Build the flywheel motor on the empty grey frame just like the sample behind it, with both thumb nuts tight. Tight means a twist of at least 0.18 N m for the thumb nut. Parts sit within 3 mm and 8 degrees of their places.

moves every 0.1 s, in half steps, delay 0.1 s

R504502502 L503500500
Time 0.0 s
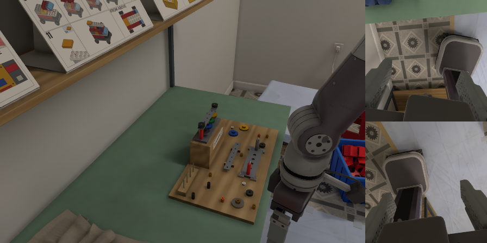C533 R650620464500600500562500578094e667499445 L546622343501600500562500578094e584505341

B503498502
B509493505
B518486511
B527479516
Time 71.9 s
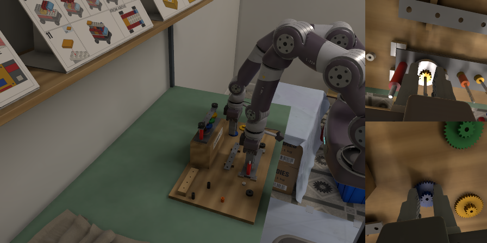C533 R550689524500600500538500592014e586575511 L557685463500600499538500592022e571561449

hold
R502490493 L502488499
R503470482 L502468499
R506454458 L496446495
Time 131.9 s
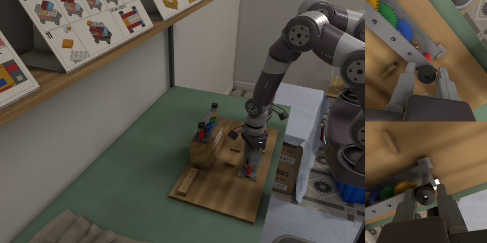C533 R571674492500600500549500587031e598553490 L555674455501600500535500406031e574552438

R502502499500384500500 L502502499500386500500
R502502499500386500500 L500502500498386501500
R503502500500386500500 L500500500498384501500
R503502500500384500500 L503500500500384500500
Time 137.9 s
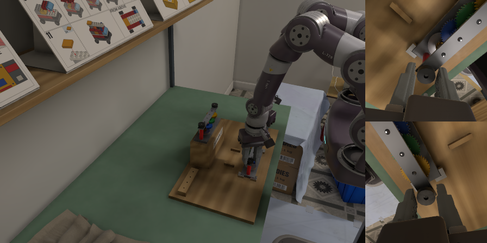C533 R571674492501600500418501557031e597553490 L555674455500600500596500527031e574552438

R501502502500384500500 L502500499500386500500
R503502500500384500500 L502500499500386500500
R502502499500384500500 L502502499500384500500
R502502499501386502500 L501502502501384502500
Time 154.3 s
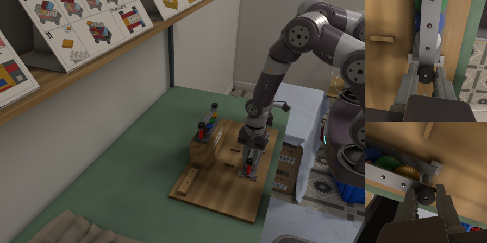C533 R570675492501600500480500598025e597554490 L555674455500600499588499452024e573553438

hold
R503502500500518500500 L500502500500520500500
R503502500500552500500 L500502500500552500500
R503502500500578500500 L502502499500576500500
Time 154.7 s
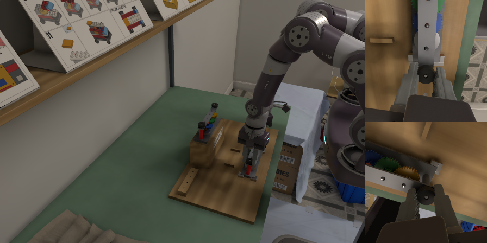C533 R571675492500600500489500599025e597554490 L555674455500600500583499444024e573553438

R501502502500586500500 L503502500500584500500
R501502502500588500500 L503502500500586500500
R501502502500588500500 L503502500500586500500
R501502502500590500500 L502502499500586500500
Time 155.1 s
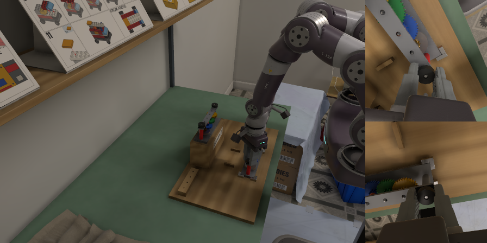C533 R571675492500600500548500588025e597554490 L555674455500600500535500406023e574553438

R501502502500590500500 L500502500500588500500
R501502502500588500500 L500502500500588500500
R501502502500588500500 L501502502500588500500
R501502502500570500500 L501502502500570500500
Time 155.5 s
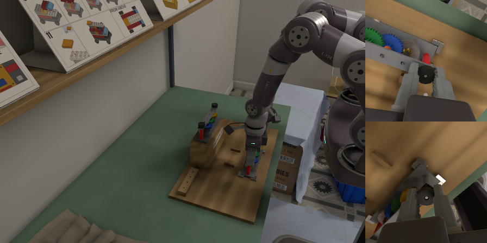C533 R571675492500600500590500543023e597554490 L555674455501600500475500403023e573553438

R501502502500538500500 L501502502501538502500
hold
hold
R500502500500504500513 L501502502500504500513
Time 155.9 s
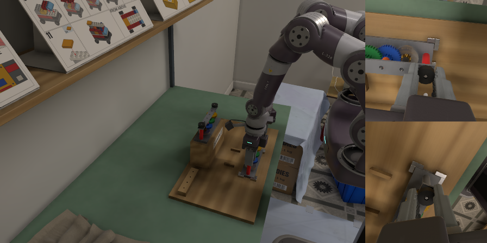C533 R571675492500600500598500522024e597554490 L555674455500600500454500411023e574553438

hold
hold
R503500500
R503498500 L502498499
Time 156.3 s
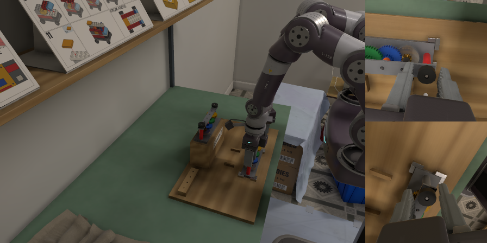C533 R570675492500600500598500521037e597554490 L555674455500600500452500412036e574553438

R503482500 L502482499
R504462502503496500500 L500462494500496500500
R516442515502482499500 L500444476500480500500
R529432530500466500500 L500432457500464500500
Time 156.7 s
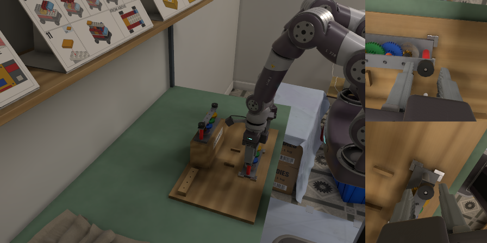C533 R571669493500600501597500523037e600550490 L555669454500600500455500411036e575549436

R541430544500452500500 L500430442500452500500
R546436550500442500500e574456521 L499434432499442498500
R548444551500440497500e570462519 L498444428499440498500
R546452550500444497500 L497452433497444500500
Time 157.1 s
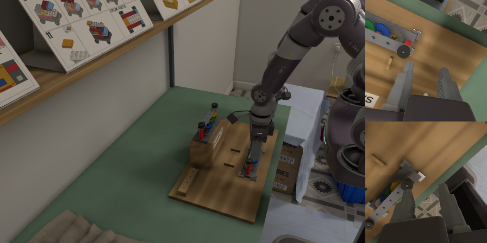C533 R579655502499600500583501556037e614539494 L554654442500600501490501401036e582538424

R536464541502456499500 L496464447497454500500
R525478529502468499500 L497478463497468500500
R513490515503482497500 L499490480497484500500
R505498506 L501498492499494498500
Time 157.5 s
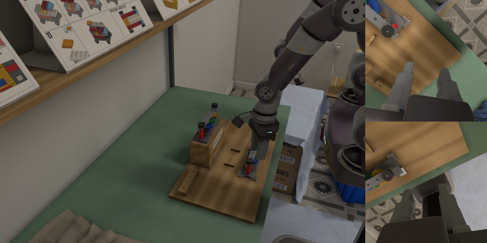C533 R586647509500600500563501578037e624534497 L554647432500600500519500402036e588532415

hold
hold
hold
hold
